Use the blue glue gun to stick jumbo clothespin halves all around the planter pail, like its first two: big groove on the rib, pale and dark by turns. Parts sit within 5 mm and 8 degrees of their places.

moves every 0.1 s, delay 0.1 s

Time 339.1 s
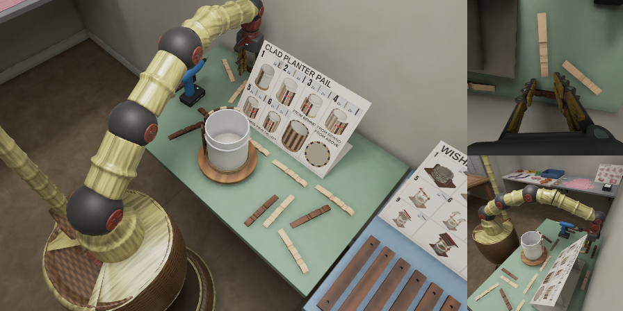C556 R516737514500600500415500552040e466640424

hold
R499498498
R499498498
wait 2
R500503497500500500490
R500508496
R499514496
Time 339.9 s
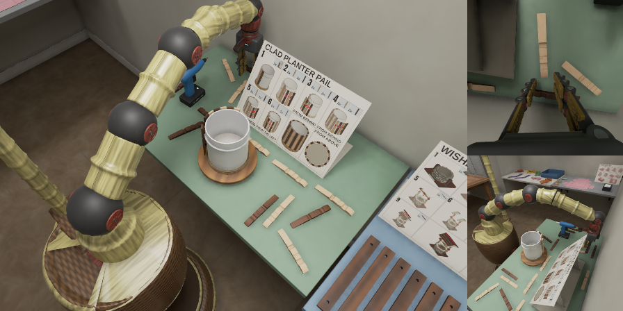C556 R515738513500600500415500552040e466640424

R499516497500499500500
R499514497
R500508498
R500502498
hold
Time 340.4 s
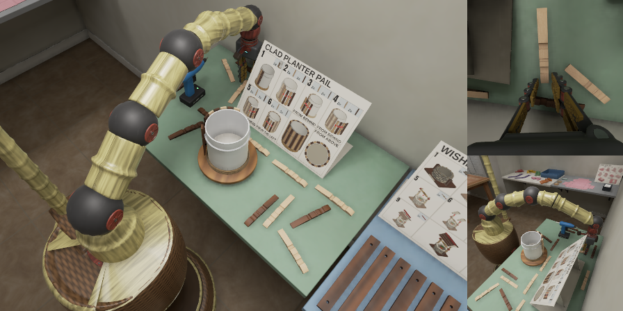C556 R515746513500600499414500552030e466642425

R500498498501500500487
hold
hold
hold
hold
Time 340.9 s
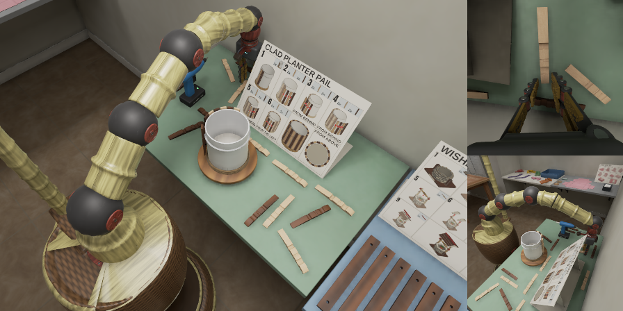C556 R515746512500600500414500552030e466642425

hold
hold
hold
hold
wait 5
R500491498
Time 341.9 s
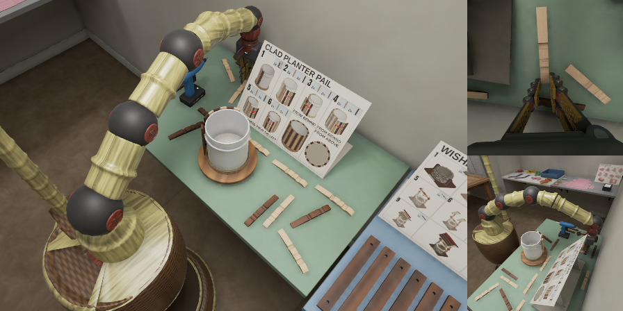C556 R515746513500600500414500552019e466642425

R499482497
R492470493501498499500
R484462487502497499500
R474458480504495498500
R467459474505493498500
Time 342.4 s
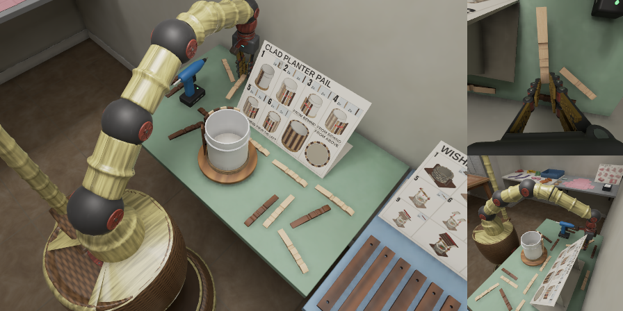C556 R511734509502600503413500549019e463632421

R461459470506492497500
R458458468506491497500
R456457466506491498500
R456457466507491498500
R455458467508490498500
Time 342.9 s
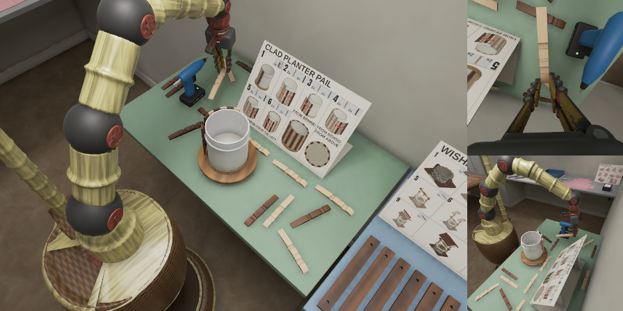C556 R490713494506599516406500535019e447602399

R454460467508489498500
R449469470511485499500
R444479474516480499500
R445489479517478500500e478483453
R452494483517479501500e485490464
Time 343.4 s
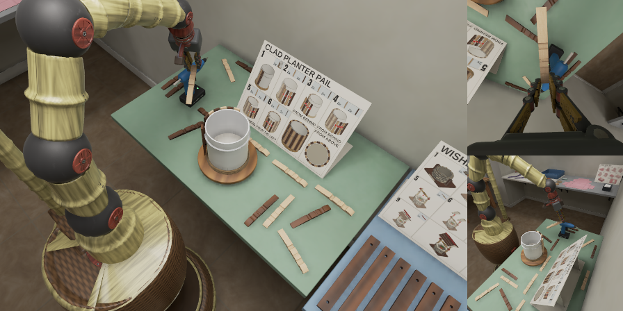C556 R463698479504592539400500509019e429584368

R458498487516480502500e490495472
R459499488515481502500
R458498488515481504500
R457497488516481505500
R459499495515482505500
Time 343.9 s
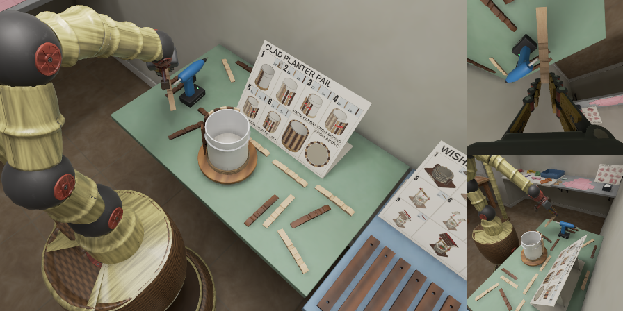C556 R440697472484577561403500475019e422582351

R461503510514484505500
R467510524514487507500
R478517533516492509500
R489522529521497512500
R497523515529499515500
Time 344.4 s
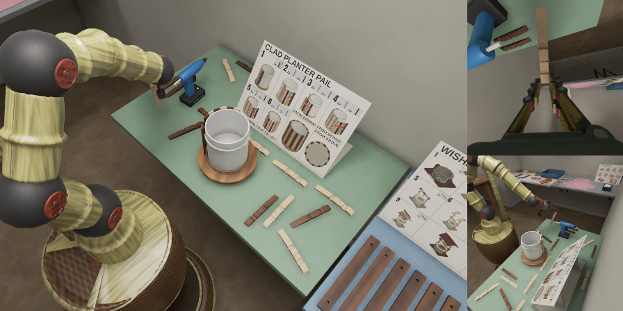C556 R424702479464559572411500455019e423592355

R503521502533501516500
R505514497528502513500
R504509498519501509500
R502503499510501505500
hold
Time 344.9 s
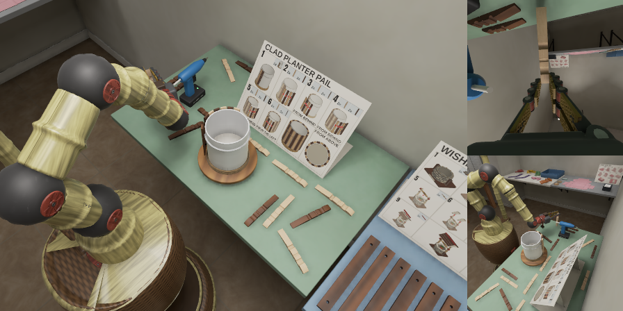C556 R424713483455512588411500454019e431615369

hold
hold
R501503498
R502507497
R504509493
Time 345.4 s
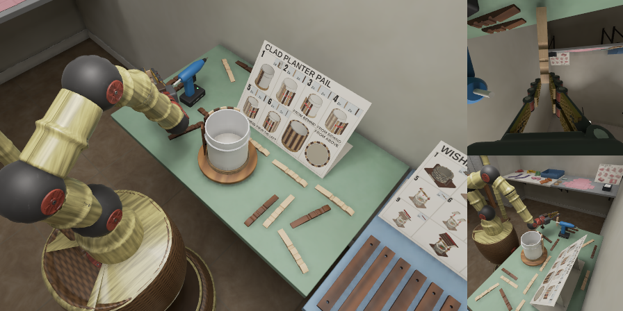C556 R424714482455511589411500455019e432617370

R506508488499500499500
R509506481496500498500
R511508476493500496500
R513511473490500495500
R513512471487500493500
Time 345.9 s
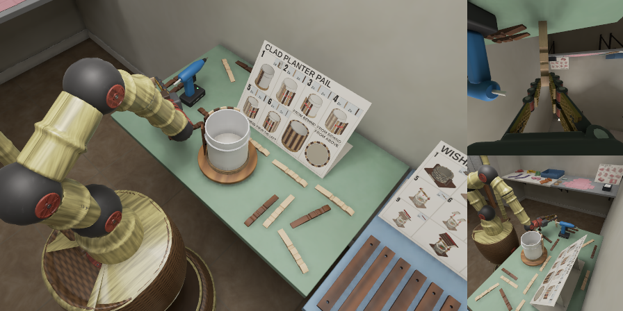C556 R429718474456517588411500455019e434616368

R513515472484500492500
R512517474483500492500
R510518479483500492500
R508518484483500491500
R506517488482500491500
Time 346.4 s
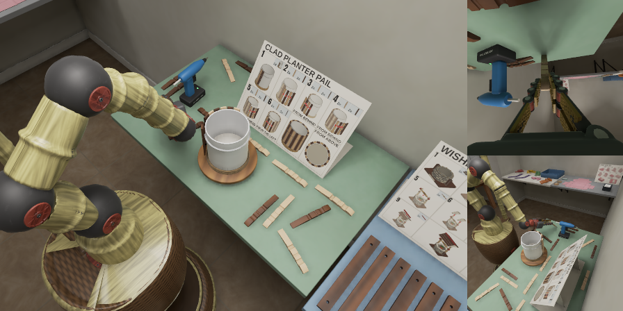C556 R434725462459543581411500455019e432608359

R505516489482500491500
R505515490483500491500
R504514492484500491500
R503514494483500491500
R501512496483500492500
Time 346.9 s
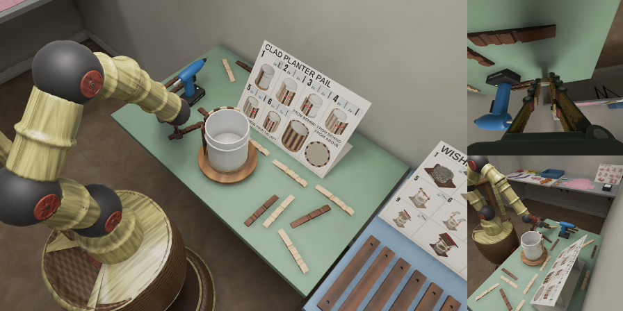C556 R437736457469573561411500455019e430601360

R501511498483500492500
R501510497483500492500
R500508499484500491500
R499507500484500491500
R499507500484499492500
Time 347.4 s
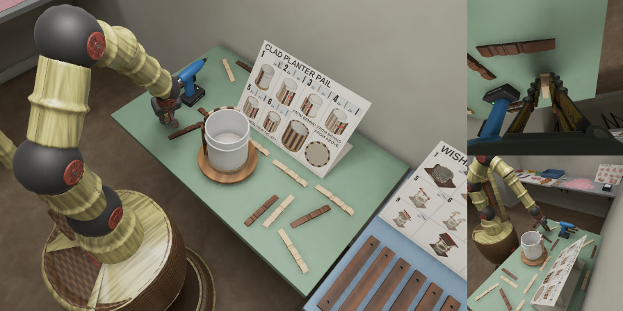C556 R437741457482591537411500455019e430593373

R499507500484500492500
R500505500486500493500
R500503500489500494513
R500501498493500496500
R500500498
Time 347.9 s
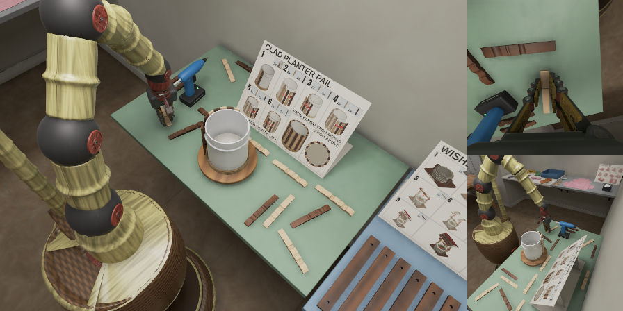C556 R437745458493599514411500455019e429591387

hold
hold
hold
hold
hold
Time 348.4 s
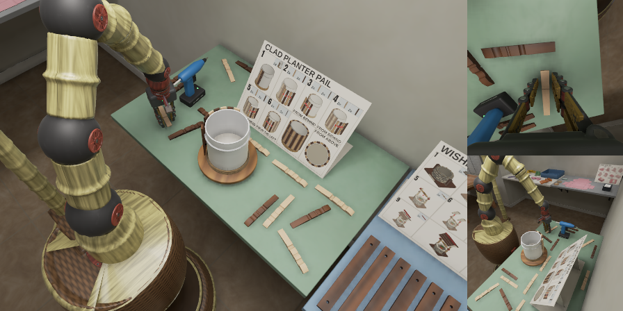C556 R437745457494599512411500455032e428592388

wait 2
R500491498
R499483497499500500540
R492473495494497497540
R484469495486494492540
R479469506475489485540
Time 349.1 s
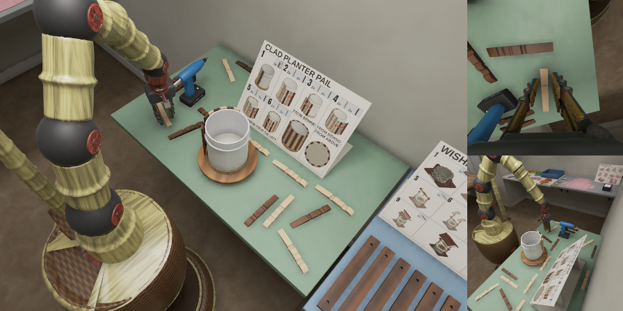C556 R436739456495599509411500453032e426589385

R480474519468486479540
R490479533468487476540
R500482540471488476535
R508483543474488478500
R514484546478489479500
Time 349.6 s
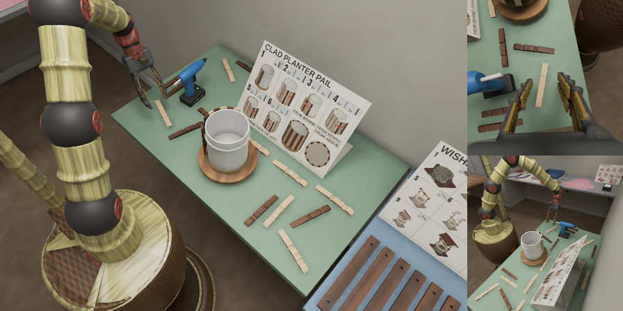C556 R429726468531588464424500436063e413603408

R520485550481490480500
R525488551484491481500
R526491548487492484500
R521493536491494488500
R514494522495496492500
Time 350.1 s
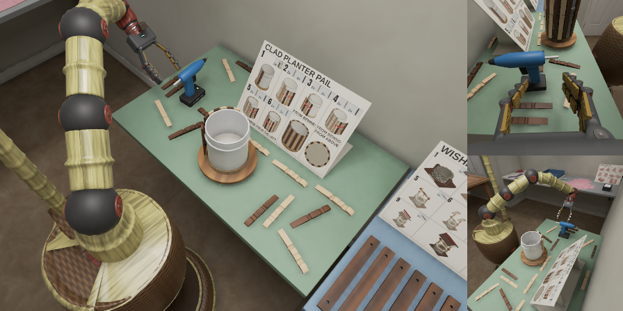C556 R439720495562558447435499424080e406636435

R507496508498497495500
R503498501
hold
hold
hold
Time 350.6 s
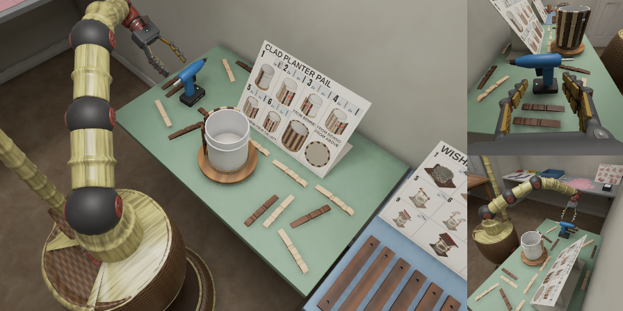C556 R443718501568550447438500421080e406645439

hold
hold
hold
R504501495
R508504492
R515509487500499500500
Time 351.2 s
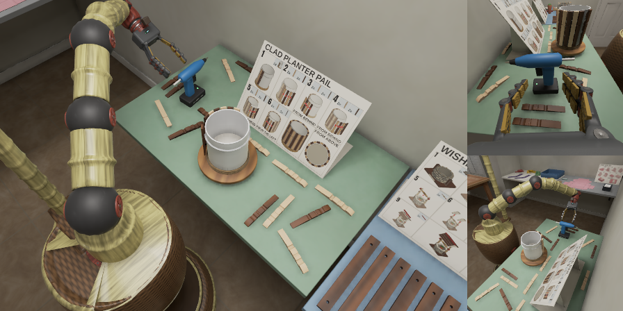C556 R444720500568550447438500421080e406645439

R520512484500498500500
R523515481
R523515481
R521513482
R518510485
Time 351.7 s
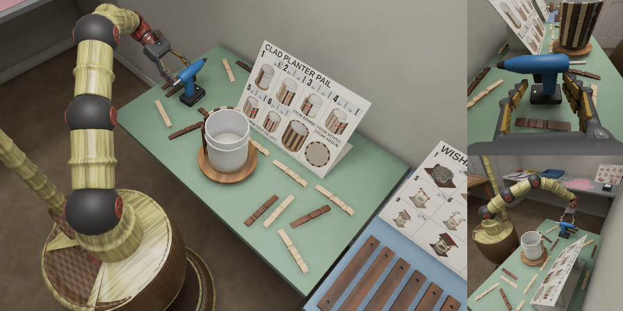C556 R455728492569550448440500420080e411640437

R512507490
R507503494
R502500497
hold
R500498498
R500498498500500500482
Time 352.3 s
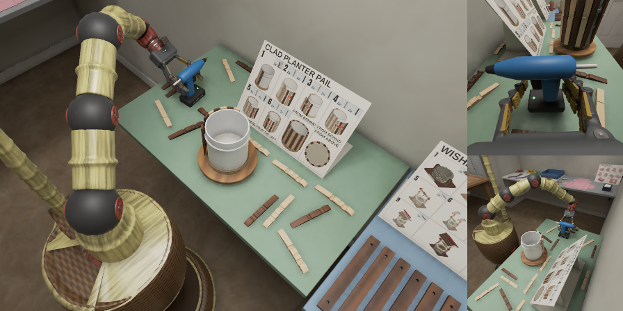C556 R460731489569550448440500420080e414638436

hold
hold
hold
hold
hold
hold
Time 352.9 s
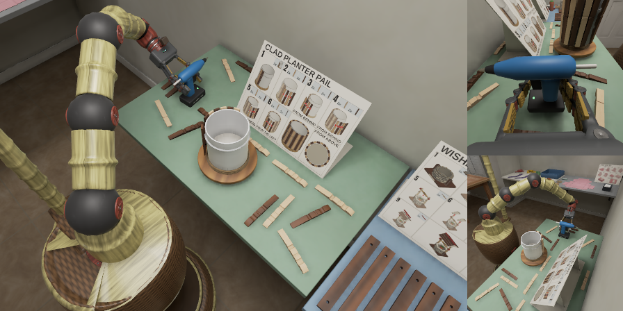C556 R460731488569550448440500420062e414638436

hold
R500498498500500500491
hold
hold
hold
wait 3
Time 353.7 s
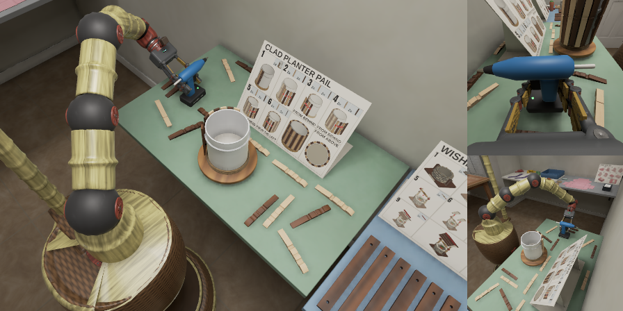C556 R460731488569550448440500420054e414638436

hold
R500494499
R500490498
R499484492500502500500
R496480484500506501500
R492480472499512502500
R489484460498518502500
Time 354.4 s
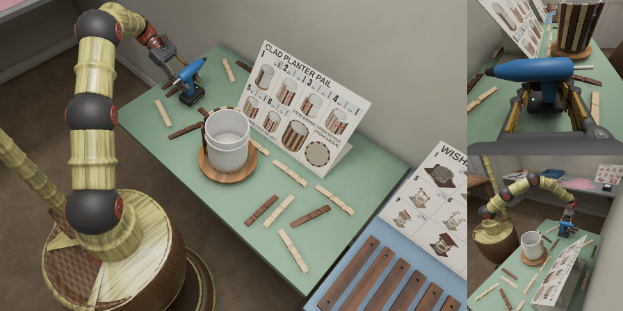C556 R459726486567550445437499422054e414634434

R487487453497521502500
R486488451498522502500
R486488451498522503500
R486488450498523503500
R486488451498523504500
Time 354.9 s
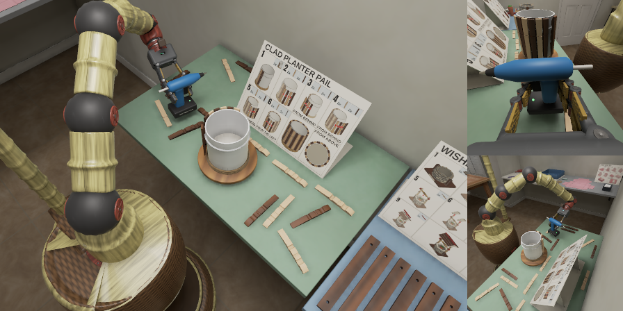C556 R453721465545550426416495445054e420625428

R485489451498523504500
R485488451499523504500
R485488451499523504500
R486488453499522504500
R487490457499520503500
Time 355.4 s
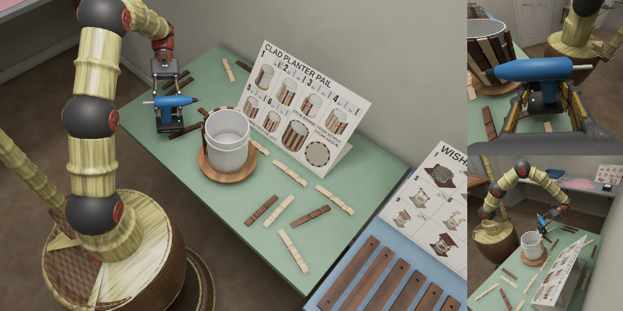C556 R445715438505550414402487486054e429613417

R490492467499516503500
R494494479500511502500
R497496490
hold
hold
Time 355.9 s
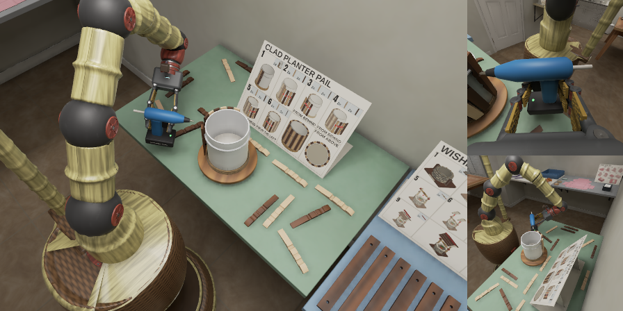C556 R440713423483550415402483510054e434605408

hold
hold
R504497497
R508498496
R512498494
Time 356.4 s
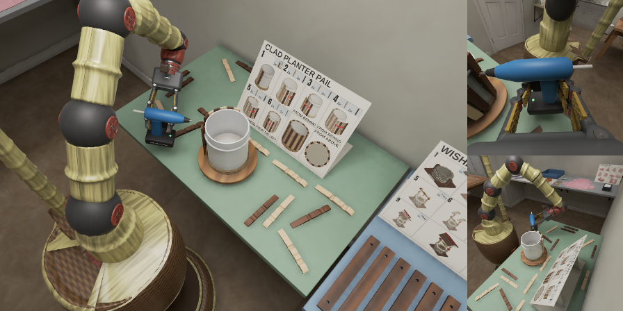C556 R441713423483550415402483510054e434605408

R515498494
R514498495
R510498496
R505498497500500500500
hold
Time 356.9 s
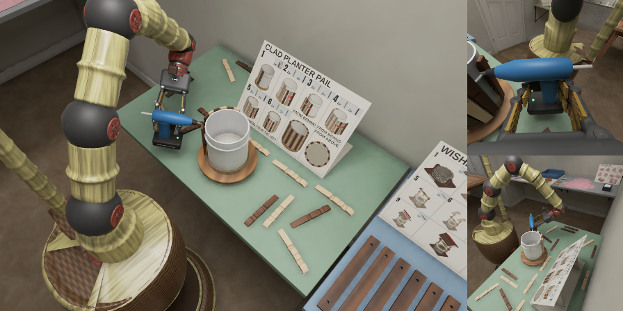C556 R447713421482549415402483510054e438605407

hold
R500498499500500500494
hold
hold
hold
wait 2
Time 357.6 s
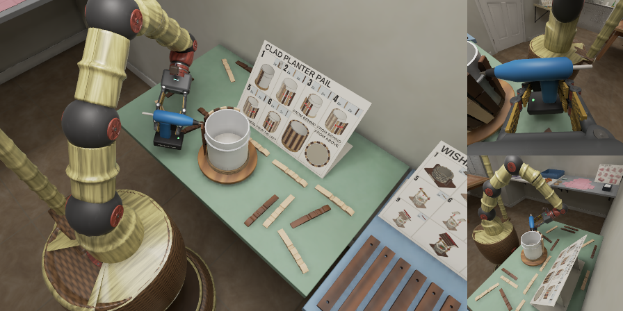C556 R447713421482549415402483510054e438606407

hold
hold
R500499498
R500503498
R500506499
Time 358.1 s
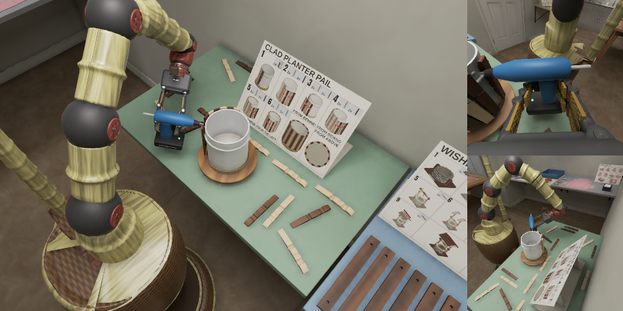C556 R447713421482549415402483510049e438606407

R500508499
R500509499
R500509499
R500508499
R500507499
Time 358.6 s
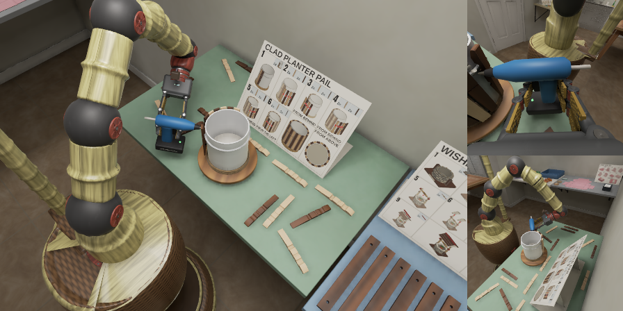C556 R447719421482549415402483510049e439608410

R500505498500500500505
hold
hold
hold
hold
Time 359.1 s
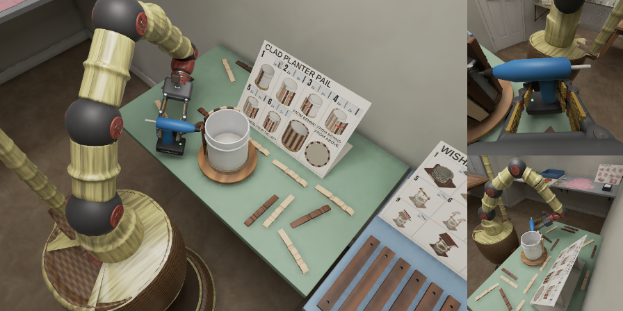C556 R447721421482549415402483510049e439610411

hold
R500498499500500500497
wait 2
R500498499500500500496
R500498499500500500509e501499506
Re501499505
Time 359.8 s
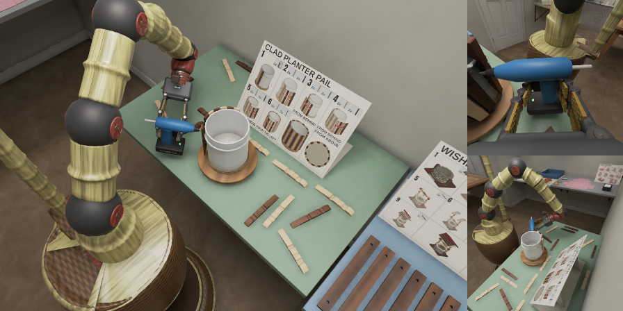C556 R447721421482549415402483511052e439610411

hold
hold
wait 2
R500497499
hold
hold
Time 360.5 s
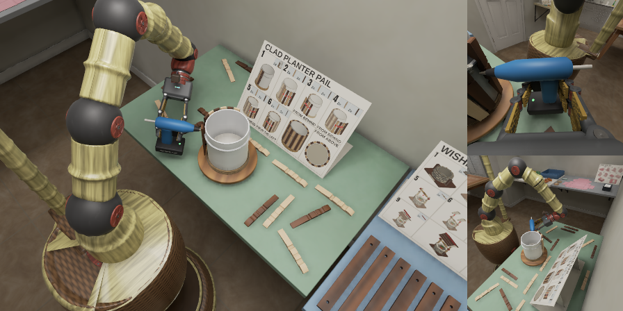C556 R447721421482549415402483511054e439610411

hold
R496495499
R492492500
R489489507501497500500
R491489517501493499500
R498493533500486497500
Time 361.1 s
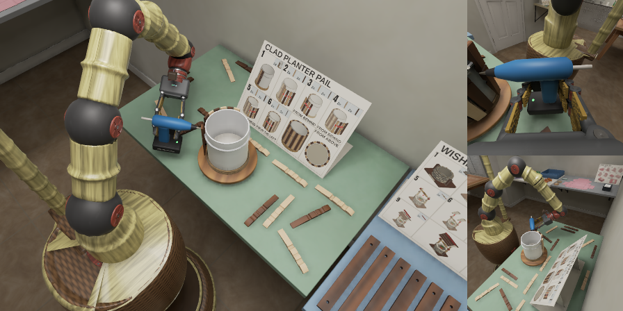C556 R445719421483549415402483510054e437609411

R507500547500479496500
R513505557500475496500
R516507560501473496500
R518507560502472496500
R518507560502472495500
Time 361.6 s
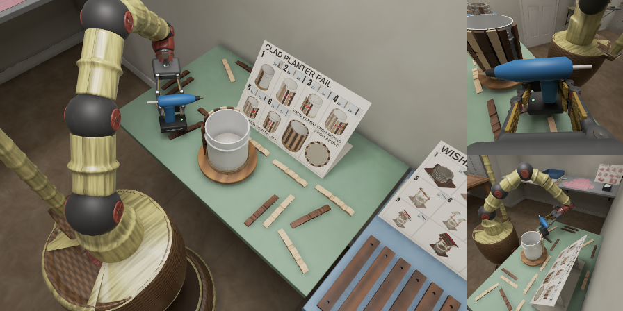C556 R448720447518550415404489473054e426619423

R518507561503472495500
R517507561503472496500
R515508555503474497500
R513509546503478497500
R509511530503485498500
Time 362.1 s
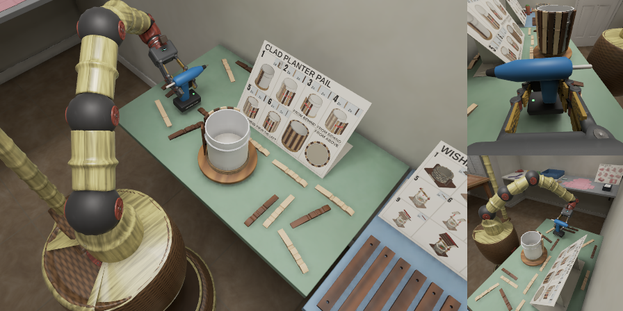C556 R456724476555550433424496435054e416633434

R505512515502491499500
R503511504
R501507500501498500526
R501504499
hold
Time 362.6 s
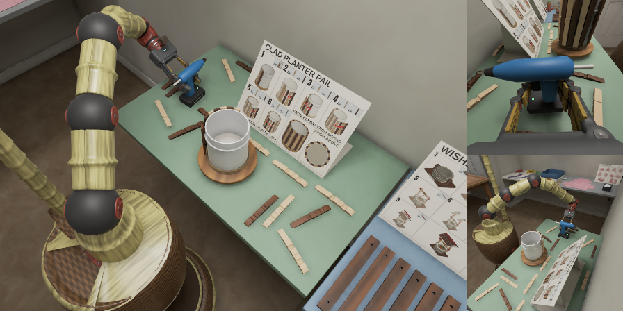C556 R459730488568550446438500422054e414638436

hold
hold
hold
hold
hold
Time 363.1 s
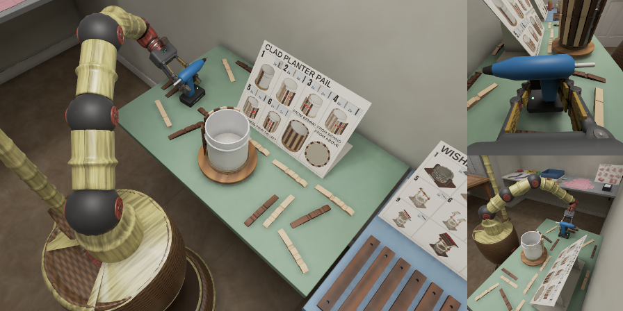C556 R459731488568550447438500421056e414639436

hold
hold
R500498498
hold
hold
hold
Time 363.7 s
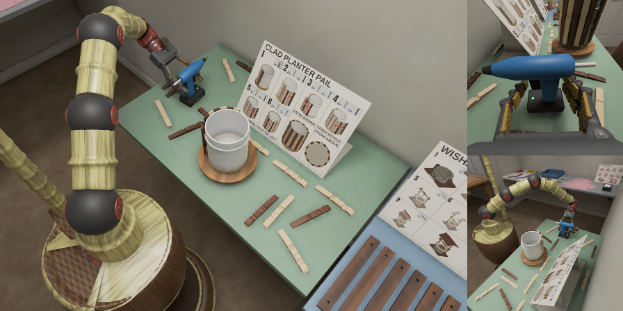C556 R459731488568550447438500421080e414638436

R497496501
R492493505
R485488510
R479485514
R474481518500501501500
R470480519502502502460
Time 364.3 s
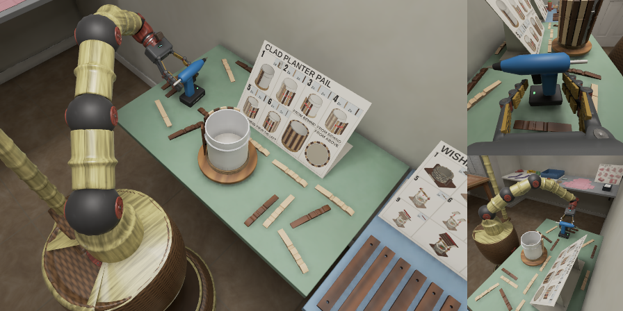C556 R454727492568550447438500421080e411640437

R469485510507505508460
R470493498513508515460
R474501484521512521500
R476508475526515525460
R477511471529516526463
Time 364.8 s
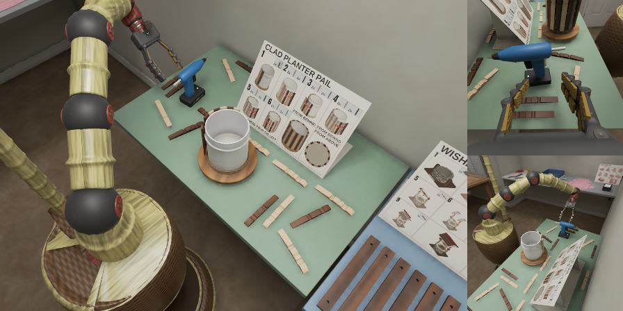C556 R438723496552570451430501429073e410632433

R478512472529516525500
R479514474529515523500
R482518478525513518500
R487521482520510513500
R493519489511506508500
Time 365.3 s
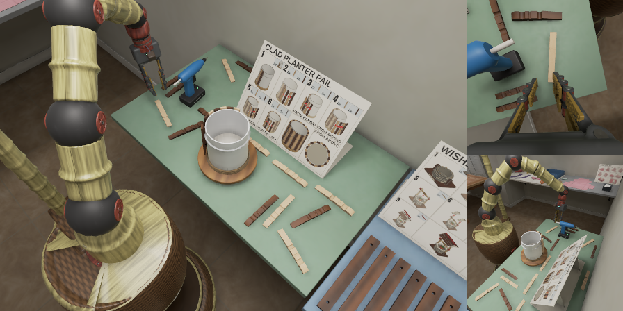C556 R427731483509599486414501449036e418602406

R499514495
R500507498501501501500
R500501498
hold
hold
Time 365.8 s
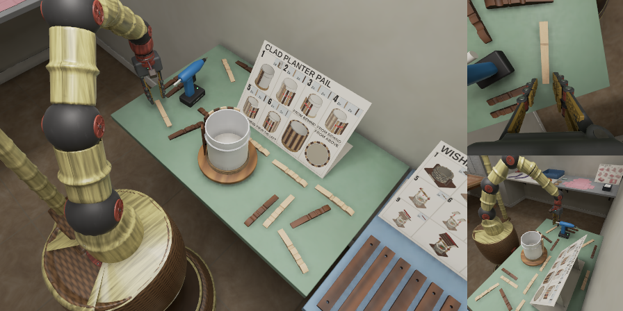C556 R425738481502600496411500454036e420600403

R501502498500500500496
R501507498
R501512498
R500512497
R500510497
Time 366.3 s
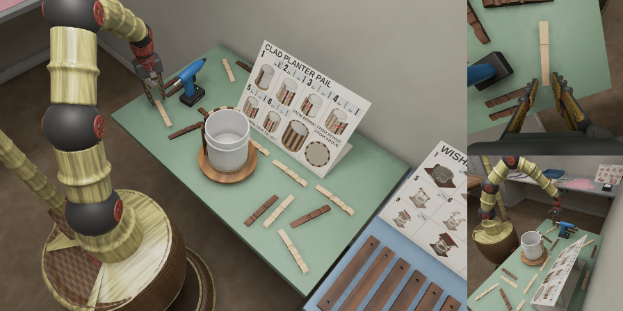C556 R426741480502600496411500454032e420602404

R500506498
hold
hold
R500498499500500500484
hold
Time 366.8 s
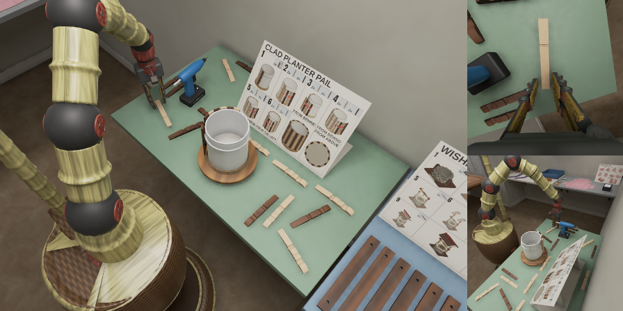C556 R426745480502600496411500454032e420603406

hold
hold
hold
hold
hold
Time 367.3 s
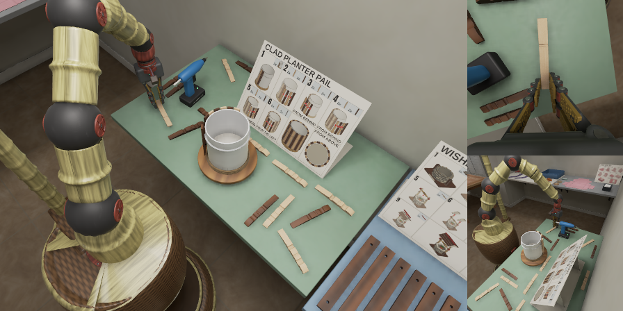C556 R426745480502600496411500454019e420603406

hold
R500492498
R501486496499499499500
R506481489494496497500
R512481479488492493500
R519486469481488488500
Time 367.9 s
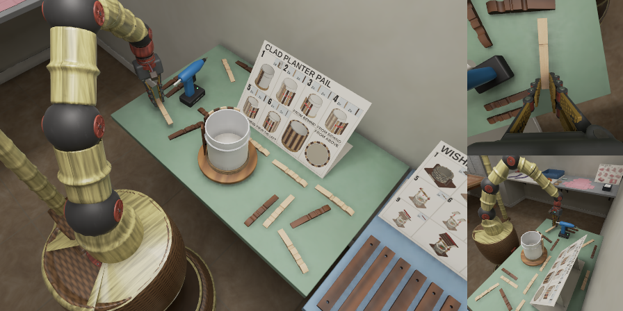C556 R427740478504600493412500452018e420601404

R525492460476484483500
R528496455473482479500
R529495454474482477500
R529495453476482475500
R529495453477481473500
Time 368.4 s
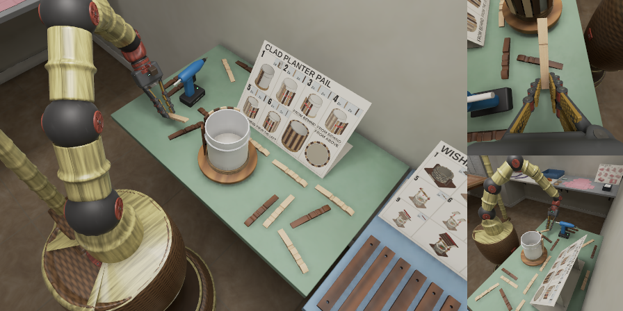C556 R441736457543580459431500428018e415606409

R529495454479481471500
R529495456481481470500
R529495456483482469500
R529495456485482469500
R529495461488484472500
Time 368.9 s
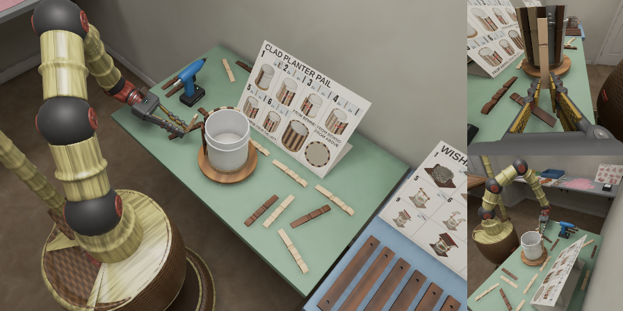C556 R456734433586531460458500409018e404616416

R527496468492487477500
R522498478495491486500
R516499487498495493500
R508498493
R503498497500500499500
